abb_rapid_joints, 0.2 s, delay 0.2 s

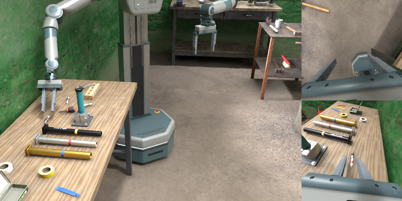R joints 31 72 -76 63 4 -9 -79, 552 -806 56, 64 -31 -71, -44 -90 0, 40. L joints 71 44 -83 114 -105 89 -111, 538 210 240, 0 0 -100, 0 -100 0, 128. Torso joints 882. Base. Camera 2105 -959 849, -80 40 -45, 45 89 0
T_ROB_R: MoveAbsJ [30.6,71.8,-75.6,62.7,3.5,-8.5,-79.5], vmax, fine, tool0;
T_ROB_R: g_MoveTo 40.0;
T_ROB_L: MoveAbsJ [70.9,44.1,-83.2,113.7,-105.2,89.2,-111.1], vmax, fine, tool0;
T_ROB_L: g_MoveTo 128.0;
Set_torso [881.5];
Set_base [0.0,0.0,0.0];

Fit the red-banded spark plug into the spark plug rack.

T_ROB_R: MoveAbsJ [31.3,66.3,-76.0,52.8,3.5,-4.8,-79.7], vmax, fine, tool0;
